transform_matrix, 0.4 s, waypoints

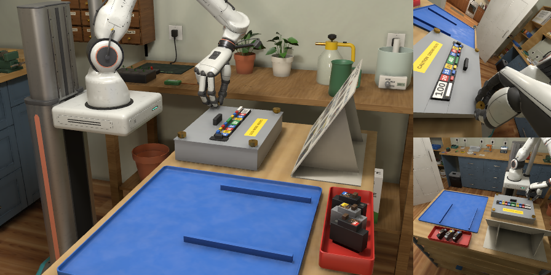R 408 165 95, 1 -1 -100, -42 -91 0, 17, tips 20 44 176, 33 81 177, 9 85 177, -14 60 80, -31 60 72. Base. Camera 950 -1407 599, -32 87 -36, 94 34 -2
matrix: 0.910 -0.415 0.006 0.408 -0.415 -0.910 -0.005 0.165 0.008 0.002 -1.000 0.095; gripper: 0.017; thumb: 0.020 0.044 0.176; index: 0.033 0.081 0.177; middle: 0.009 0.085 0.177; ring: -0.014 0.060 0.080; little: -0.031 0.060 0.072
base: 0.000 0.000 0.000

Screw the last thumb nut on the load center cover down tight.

matrix: 0.273 -0.962 -0.005 0.406 -0.962 -0.273 0.001 0.164 -0.002 0.005 -1.000 0.095; gripper: 0.003; thumb: 0.024 0.057 0.173; index: 0.033 0.078 0.176; middle: 0.009 0.081 0.175; ring: -0.014 0.061 0.079; little: -0.030 0.059 0.073
base: 0.000 -0.001 0.000
